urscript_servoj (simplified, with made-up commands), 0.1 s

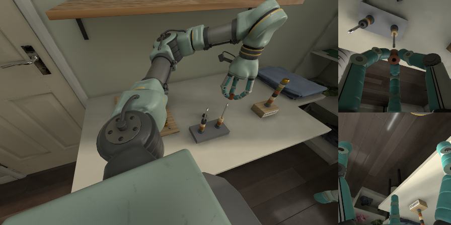R joints 117 18 -103 101 -96 98 138, 451 -34 227, 0 0 -100, 0 100 0, 142, tips 0 -82 147, 71 41 147, -71 41 147. L joints 98 62 -76 106 -135 141 37, 441 357 234, 0 0 -100, 70 71 0, 17, tips 0 15 146, 15 -8 146, -16 -8 146. Torso joints 254. Base. Head 67 46. Camera 56 76 551, 26 64 -72, 92 -38 0
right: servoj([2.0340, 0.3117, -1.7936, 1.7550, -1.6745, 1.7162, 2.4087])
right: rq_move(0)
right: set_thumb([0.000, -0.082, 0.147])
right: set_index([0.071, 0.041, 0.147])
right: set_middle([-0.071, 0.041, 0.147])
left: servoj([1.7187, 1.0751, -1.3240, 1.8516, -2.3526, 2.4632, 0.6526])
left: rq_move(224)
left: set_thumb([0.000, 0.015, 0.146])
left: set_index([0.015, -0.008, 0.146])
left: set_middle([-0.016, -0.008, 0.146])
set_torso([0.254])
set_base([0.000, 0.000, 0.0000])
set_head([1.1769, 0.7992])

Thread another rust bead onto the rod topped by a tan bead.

left: servoj([1.6492, 1.0885, -1.3002, 1.8779, -2.3493, 2.4077, 0.6943])
left: rq_move(251)
left: set_thumb([0.000, 0.006, 0.142])
left: set_index([0.002, -0.002, 0.140])
left: set_middle([-0.003, -0.002, 0.140])
set_base([0.000, 0.000, 0.0003])
set_head([1.1746, 0.7987])
